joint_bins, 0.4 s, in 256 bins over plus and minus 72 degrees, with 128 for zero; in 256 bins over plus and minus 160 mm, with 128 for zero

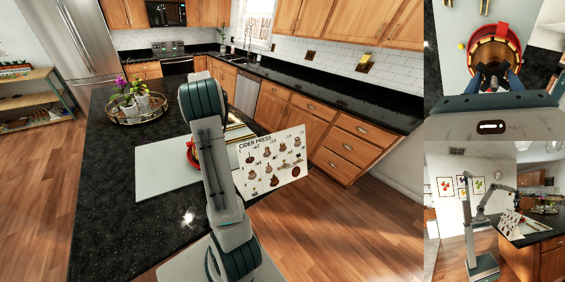R joints 6 30 -23 84 12 69 52, 574 -200 245, -1 0 -100, -99 -14 1, 56. Torso joints 614. Base. Head -31 41. Camera -4 107 719, 65 -39 -66, -51 -86 0

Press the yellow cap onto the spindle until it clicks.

128 128 128 127 128 130 128 139 128 128 128 128 128 128
